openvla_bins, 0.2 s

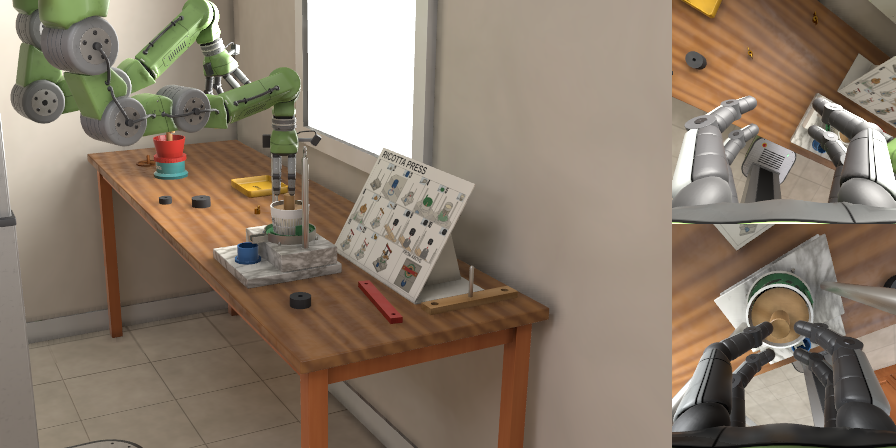R -128 -90 2233, -1 95 30, 2 30 -95, 22, tips 18 -19 147, 18 19 147, -18 19 146, -18 -19 147. L -275 -323 2411, 28 84 46, 80 6 -60, 62, tips 18 39 147, 18 -38 147, -18 -39 146, -18 38 146. Base. Camera 1540, 0 -95 -30

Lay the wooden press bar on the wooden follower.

104 129 115 128 128 128 45 128 128 128 128 128 128 128 128 128 128 128 128 128 128 128 128 128 128 126 128 128 128 128 128 128 128 128 128 128 128 128 128 128 128
